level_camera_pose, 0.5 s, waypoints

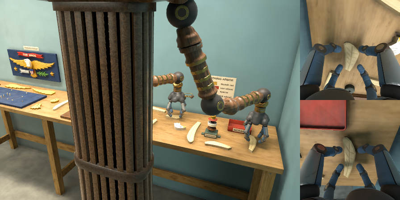R 650 762 1237, 0 100 0, 42 0 -91, 72, tips 0 -46 179, 46 0 179, 0 45 179, -46 0 179. L 200 762 1575, -1 100 0, 56 0 -83, 80, tips 0 50 179, 49 0 179, 0 -50 179, -50 0 179. Base. Camera 1664, 0 38 92, 100 0 0
R663691559500600500542500409072t500500500i500500500m500500500r500500500 L550690644499600500556500417080t500500500i500500500m500500500r500500500 B500500500

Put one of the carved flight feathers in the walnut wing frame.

R662695559500600500542500409072r499500500 L550695643500600500556500417080i501500500m500499500r499500500
